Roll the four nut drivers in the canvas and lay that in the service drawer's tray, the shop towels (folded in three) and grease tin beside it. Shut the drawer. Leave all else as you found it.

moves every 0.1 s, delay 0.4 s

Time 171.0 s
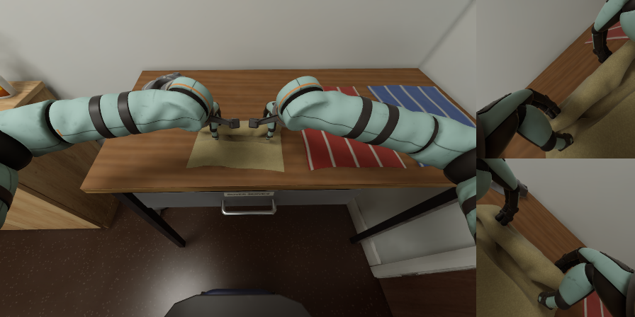C554 R521592338491600504500496600039t513514604i518565606m503565605e595557286 L485593338509600504500504400038t513486604i518436606m503435605e410550289 E500539

R500492500502500500500i500499500 L500491500502500500500m500501500
R500491501503500500500 L500491502503500500500
R500492502t500498500i500501500m500501500 L500493503t500501500i500498500m500499500
R500495505 L500495504
R499497507t500496500i500504500m500504500 L500497507499500500500t500504500i500496500m500496500
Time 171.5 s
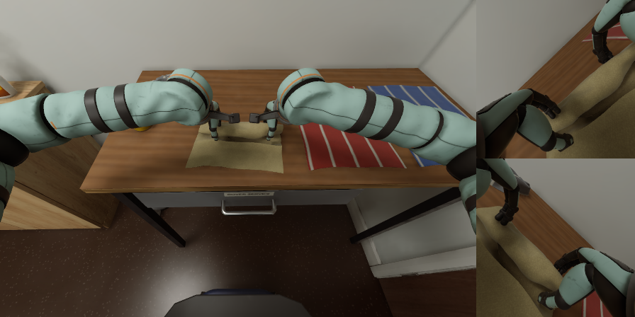C554 R521590337491600502500498600039t513514604i518565606m503565605e595555286 L485590337509600503500503400038t513486605i518436606m503435605e410549289 E500539

R499498509498500500500t500496500i500504500m500505500 L500498509498500500500t500505500i500496500m500495500
R500498510497500500500m500504500 L500498510498500500500t500504500m500497500
R500498511497500500500t500494500i500506500m500506500 L500498510497500500500t500506500i500494500m500494500
R500498509498500500500t500496500i500503500m500503500 L500498509497500500500t500503500i500497500m500497500
R500498507499500500500t500494500i500505500m500505500 L500498507t500506500i500495500m500494500
